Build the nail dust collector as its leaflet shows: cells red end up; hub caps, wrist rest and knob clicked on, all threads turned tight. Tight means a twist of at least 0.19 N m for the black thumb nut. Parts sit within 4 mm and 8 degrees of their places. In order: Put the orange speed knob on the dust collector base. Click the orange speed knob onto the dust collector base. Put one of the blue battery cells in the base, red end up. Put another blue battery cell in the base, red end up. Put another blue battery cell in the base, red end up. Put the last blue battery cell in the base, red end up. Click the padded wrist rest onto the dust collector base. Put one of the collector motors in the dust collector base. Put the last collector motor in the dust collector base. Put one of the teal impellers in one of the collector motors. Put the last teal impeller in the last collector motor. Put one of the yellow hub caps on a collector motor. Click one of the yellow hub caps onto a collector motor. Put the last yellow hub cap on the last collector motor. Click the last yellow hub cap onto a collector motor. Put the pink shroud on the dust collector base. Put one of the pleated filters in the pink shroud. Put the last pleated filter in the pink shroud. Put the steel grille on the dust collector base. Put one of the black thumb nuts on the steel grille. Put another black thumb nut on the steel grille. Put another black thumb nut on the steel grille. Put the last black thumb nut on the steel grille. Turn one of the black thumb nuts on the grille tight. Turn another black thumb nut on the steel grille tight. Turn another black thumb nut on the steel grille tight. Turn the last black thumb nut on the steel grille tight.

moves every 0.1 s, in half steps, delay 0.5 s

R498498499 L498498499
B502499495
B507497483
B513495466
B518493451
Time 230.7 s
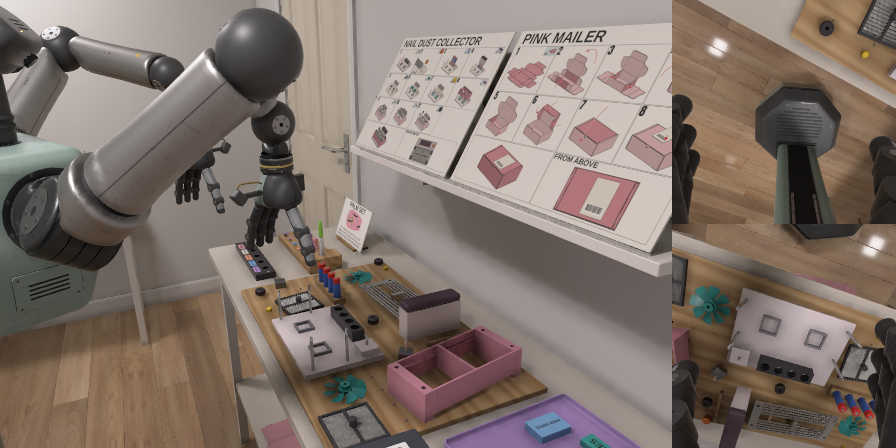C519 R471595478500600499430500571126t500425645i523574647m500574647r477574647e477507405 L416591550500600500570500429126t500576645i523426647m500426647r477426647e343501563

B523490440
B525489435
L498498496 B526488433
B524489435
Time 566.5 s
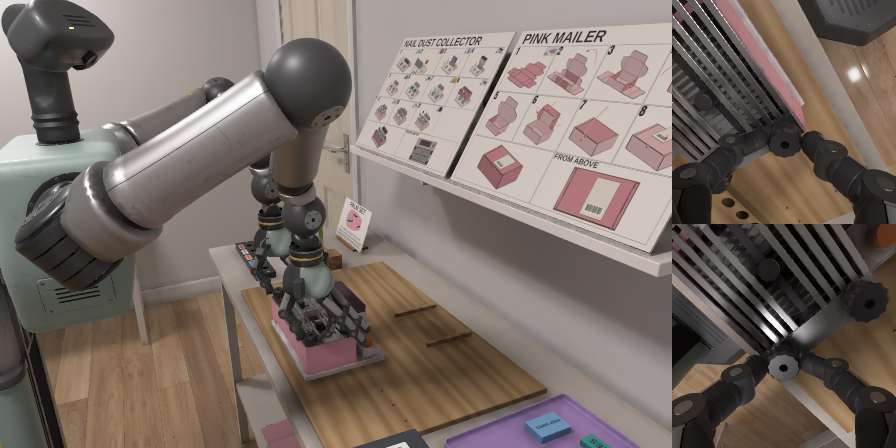C519 R483632463500600500597500474022t500479646i523600631m500519648r477602629e490516403 L461632513500600500404500528024t500522645i523397629m500481647r477398629e427532572

R498498499500592500500i500493505r500493505e507512500 L499498497501592498500t500488496i500506505r500506505e500486493
R498498499500604500500i500493504m500484494r500493505 L499498497501604498500i500507505r500507505
R498498499500610500500i500493504r500493504 L499498497500612500500r500507505e501482491
R498498499500612500500i500495503r500493504 L499498497500612500500i500504503r500506504
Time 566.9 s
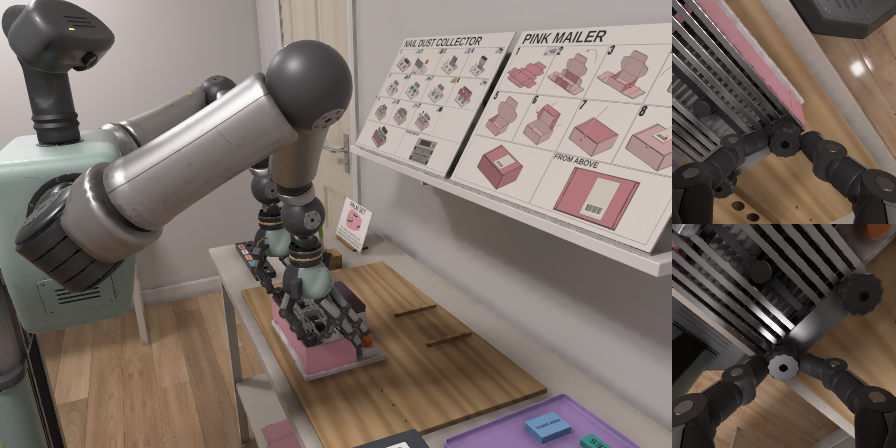C519 R483632463500600500591500458020t500480645i523597634m500518646r477598633e491517402 L461632513500600500410500543020t500521645i523400632m500482646r477401632e427532572

R498498499499612502500i500494503r500493504e507514497 L499498497500610500500i500503502r500506504
R498498499500610500500i500494503r500493504 L499498497500610500500
R498498499500610500500i500496502r500493504 L499498497500612500500e500482488
R498498499502612501500i500496502 L499498497501612498500
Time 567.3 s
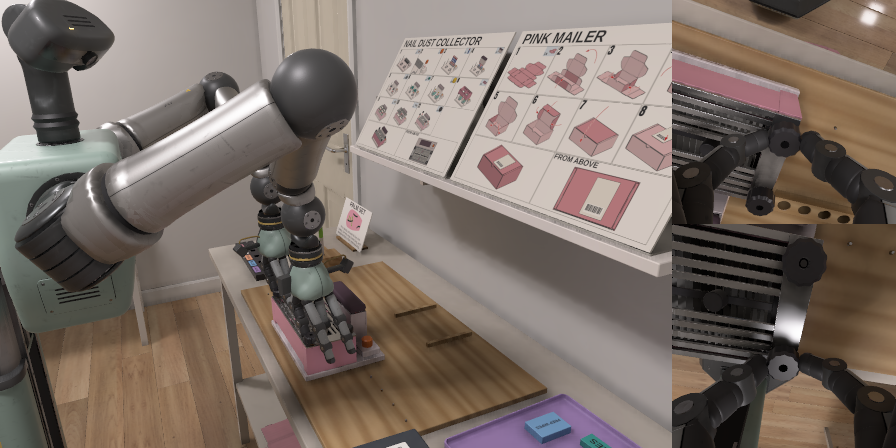C519 R483632463500600500542500409020t500480645i523588640m500518646r477591638e492520401 L461632513500600500460500591020t500520645i523408638m500483646r477408638e427528570

R498498499502612501500e505512496 L498496499501612498500
R497498501500612500500 L498496499502612501500
R497498501499612502500 L499498497502612501500
R498498499499612502500e507514497 L499498497500612500500e500482488
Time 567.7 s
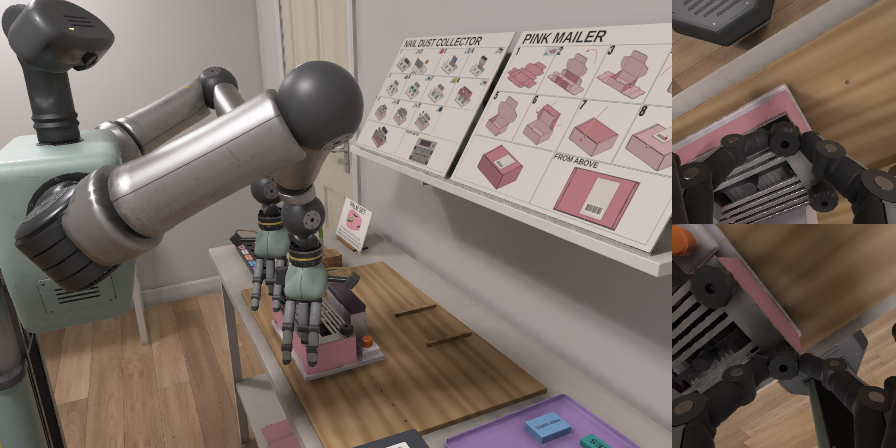C519 R483632463500600500462500408020t500480645i523581644m500518646r477583643e494523400 L461632513500600500540500592020t500520645i523412640m500482646r477414642e427525569

R498496499500610500500 L498496499500610500500
R497496501500610500500 L497496498501610498500
R498498499500612500500e504512498 L497498498501612498500e497484489
R498498499500612500500 L498498499500612500500
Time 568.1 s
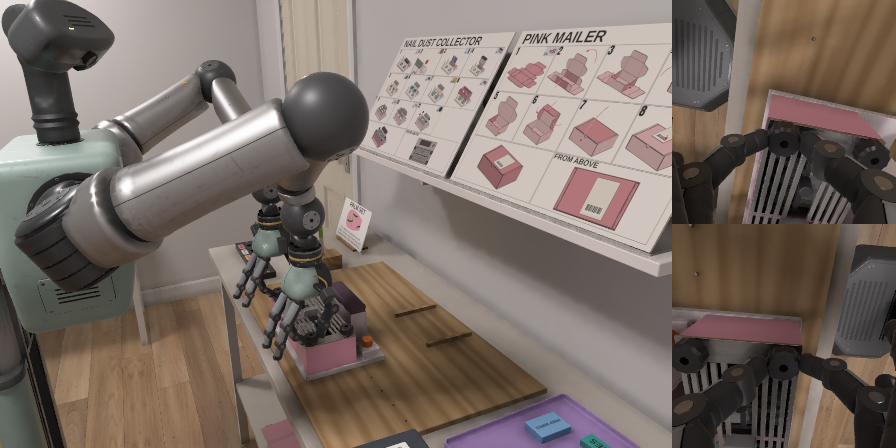C519 R482632463500600500406500467020t500480645i523579645m500518646r477579645e495526399 L461632513500600500595500531020t500520645i523412641m500482646r477415642e427522567

R497496501500612500500 L498496499500612500500
R498498499502612501500e505512496 L498496499500612500500e499482486
R498498499502610501500 L498498499500610500500i500501501m500517493
R498496499500612500500 L498498499500612500500
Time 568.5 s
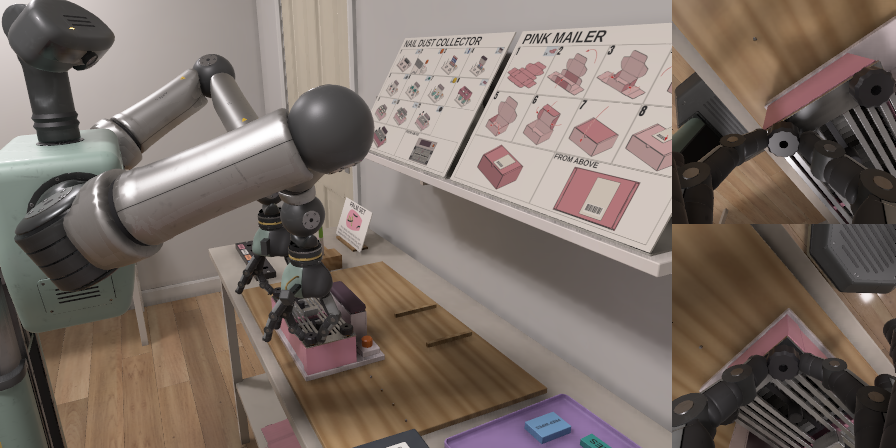C519 R483632463500600500412500547020t500480645i523579645m500518646r477579645e496529398 L461632513500600500588500452020t500519645i523412641m500482647r477415642e426518564

R498496499499612502500e504512500 L500496500500612500500e501504503
R497498501499604502500 L500496500501604498500i500499499
R497498501500564500500 L500498500501564498500
R498496499500524500500 L500496500500524500500
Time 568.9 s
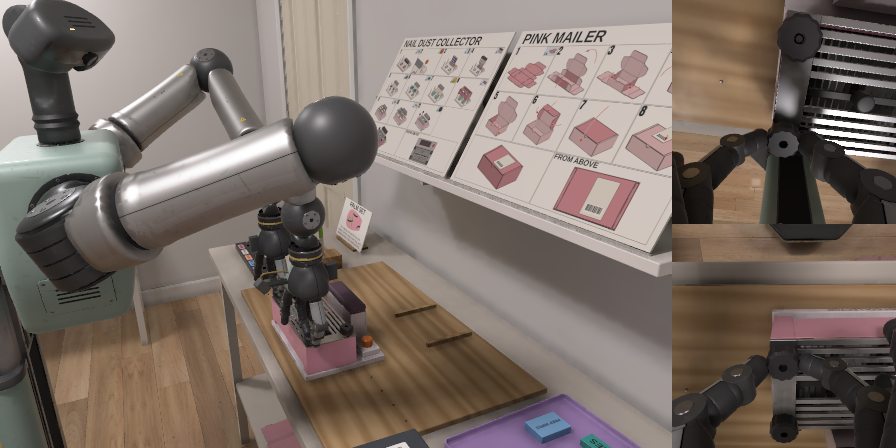C519 R483632463500600500475500597020t500480645i523579645m500518646r477579645e497532397 L461632513500600500523500403020t500519645i523412641m500482647r477415642e426514562

Li500502501
hold
Li500504502
hold
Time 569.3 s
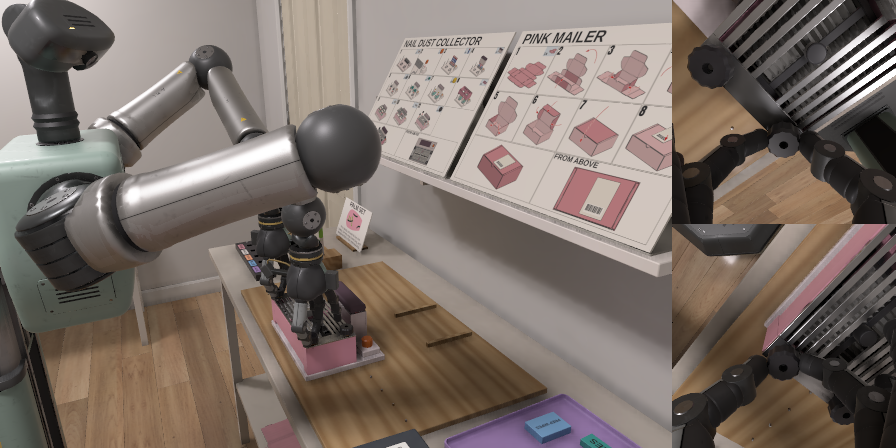C519 R483632463500600500550500587020t500480645i523579645m500518646r477579645e498534397 L461633513500600500449500414020t500520645i523413641m500482646r477415642e426514561

Li500503502
Li500503502
hold
Li500501500
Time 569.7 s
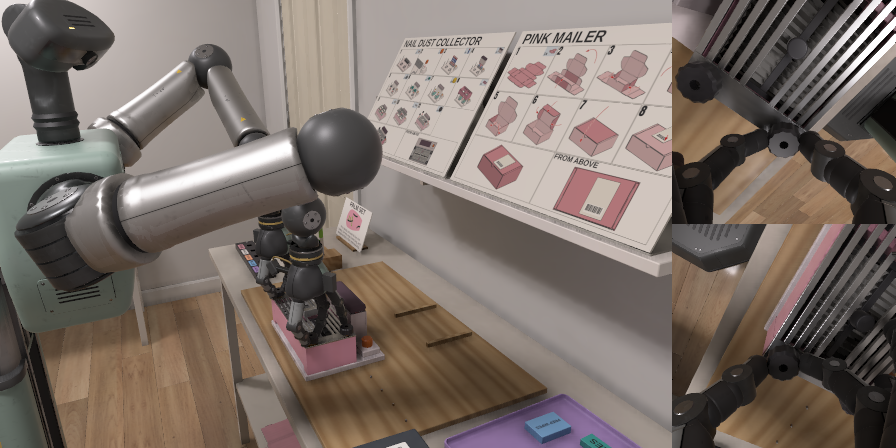C519 R483632463500600500554500584020t500480645i523579645m500518647r477579645e498534397 L461632513500600500445500417020t500520645i523416643m500482646r477415642e426514561

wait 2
R497494501501498498500t500506498m500492497 L498496499501496498500t500494498m500509497
R498494499501492498500t500501500m500499500 L498496499501490498500t500501500i500500501m500501500
R498496499500472500500t500499500m500501500 L498496499500472500500m500499500
R497496501500450500500 L498498499498450499500t500501500i500501501
R497498501500428500500t500499500m500501500e496488507 L497498501498426499500m500500499
R498498499500410500500t500499500 L497500501500410500500t500501500i500499499m500500499
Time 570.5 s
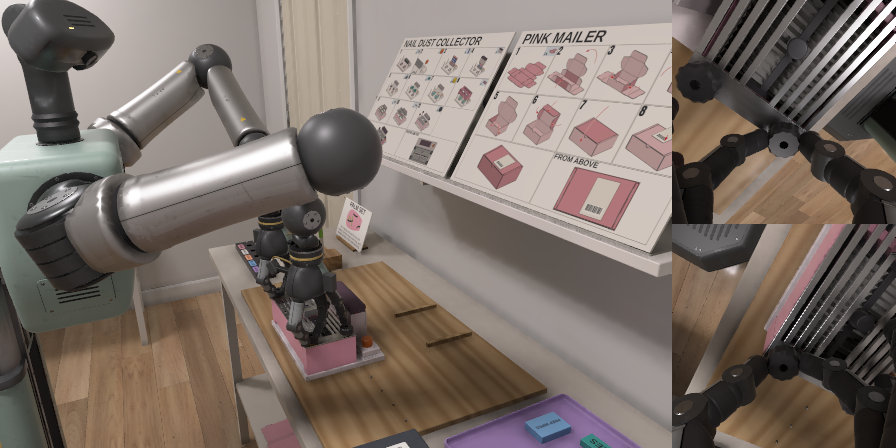C519 R483632463500600500553500585020t500480645i523579645m500518647r477579645e498534397 L461632513500600500445500416020t500520645i523418643m500482646r477415642e426514561

R498498499501400498500t500495499i500502499m500505499r500502499 L496500500499400502500t500505500i500499499m500496500r500499499
R498500499501400498500i500512493r500512493e497490505 L498498499500400500500t500506499i500492495m500494500r500491494e502516508
R497500501498398499500t500496500i500518489m500504500r500517490 L498498499500398500500i500489493r500490493
R496498500498398499500t500499500i500519488r500517489 L497500498500400500500t500502500i500488492m500498500r500489492
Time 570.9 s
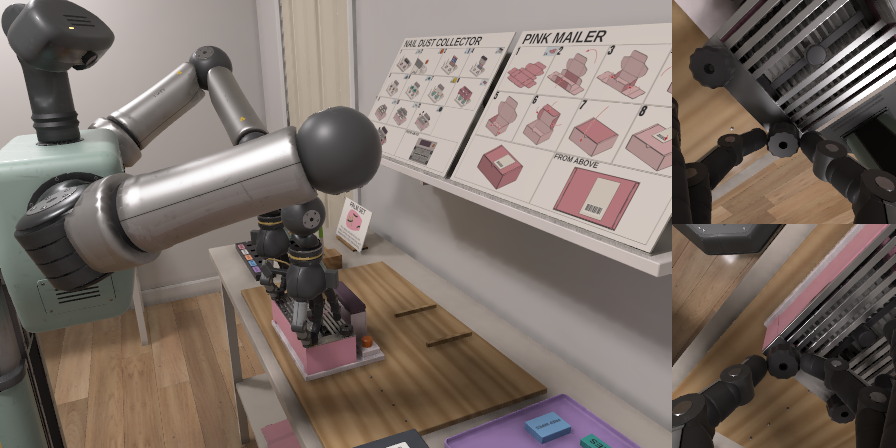C519 R483632463500600500521500598024t500478645i523579645m500520647r477579645e498533397 L462632513501600500477500403024t500521645i523418644m500480647r477415642e426516563

R497498498501400498500i500514490r500512491e496488502 L497500498498400499500i500489492r500490492e502514508
R498498499501400498500r500509493 L497498501500400500500i500490493m500501500r500492493
R498498499500400500500i500503497 L498498499500400500500i500492493r500494495
R498498499500400500500i500503497e495490504 L498500499500400500500
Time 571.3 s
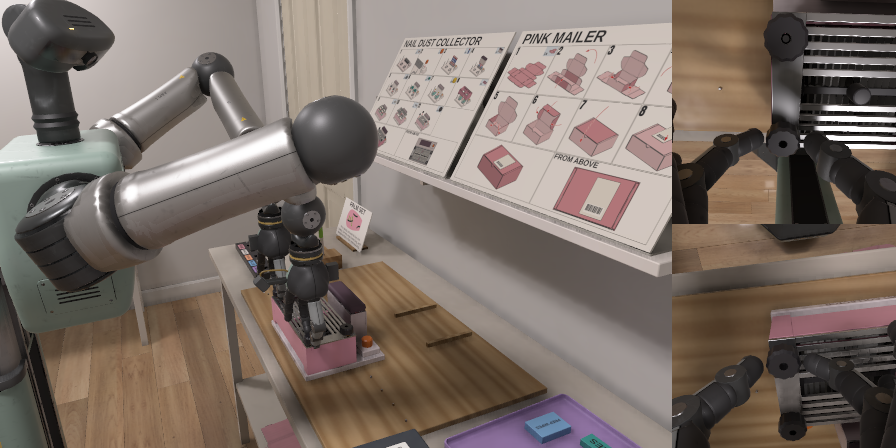C519 R483632463500600500448500585032t500474645i523587640m500524646r477587640e497530398 L461632513500600500550500414033t500526645i523413641m500475647r477409639e426519565

R498498499500398500500r500501499 L498500499498398499500i500497498e501512505
R498498499501400498500 L498498499500398500500i500496496
R498498499501400498500 L498498499500400500500i500496496
R498498499499406497500r500501499e496488507 L498498499500406500500i500498498
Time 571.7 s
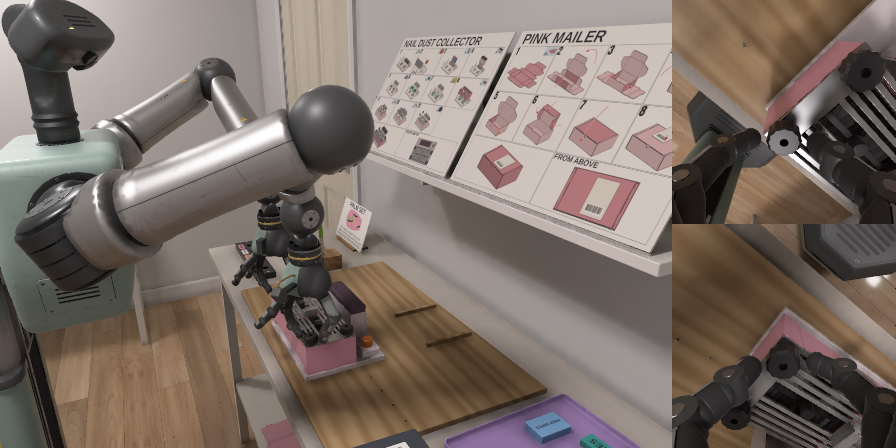C519 R482632463500600500404500527033t500474645i523599632m500525647r477601630e496528398 L461632513500600500596500471034t500527645i523400631m500475647r477400631e426523567

R498498499500442500500 L498498499500442500500
R498500499500480500500 L498498499500480500500
R498500499
hold
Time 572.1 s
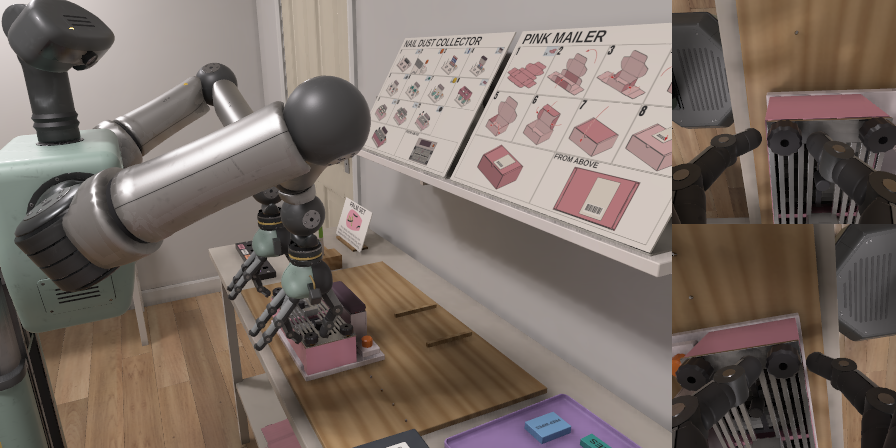C519 R482632463500600500411500454033t500474645i523599632m500525647r477602630e495525399 L461632513500600500589500545033t500526645i523398630m500475646r477398629e427526569

hold
hold
hold
hold
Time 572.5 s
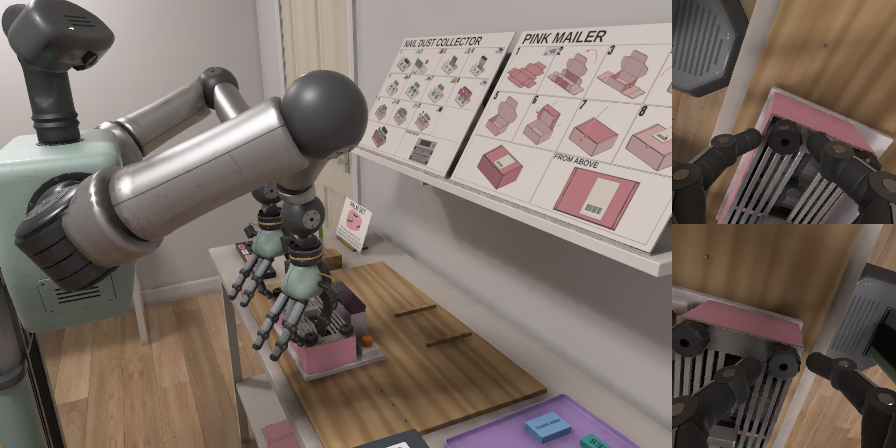C519 R483632463500600500427500432033t500474645i523599632m500525647r477603629e494524399 L461632513500600500575500567033t500526645i523397629m500475646r477398629e427527569

R498500499
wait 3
R497498501t500503500m500496500 Lt500496500m500503500
Rt500505500m500495500 Lt500494500m500505500
Rm500494500
R498498499500502500500t500505500m500494500 L497500501500502500500t500494500m500505500
R498498499500504500500t500505500m500494500 L497500501500504500500t500499500m500505500
R498500499500506500500t500501500m500498499 L498498499500506500500m500505500
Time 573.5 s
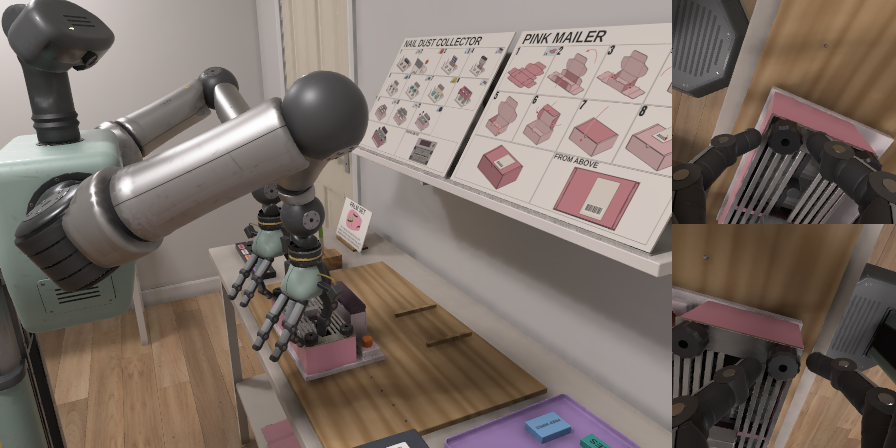C519 R482632463500600500426500432032t500474645i523599632m500524647r477603629e494524399 L461632513500600500575500566033t500526645i523397629m500476646r477398629e427527569

R498500499500514500500t500513495i500502498m500479491r500497503 L498498499500514500500t500492497i500501501m500510496
R498498499500526500500t500525488i500499501m500462478r500494505 L498498499500526500500t500478491i500505504m500529486r500505504
R497498501500550500500t500534480i500496503m500452465 L497500501500550500500t500472487i500506505m500536479r500506505
R497498501500572500500i500494505m500454467r500494505e502506501 L497498501500572500500t500479491i500506505m500528486r500506505e499486495
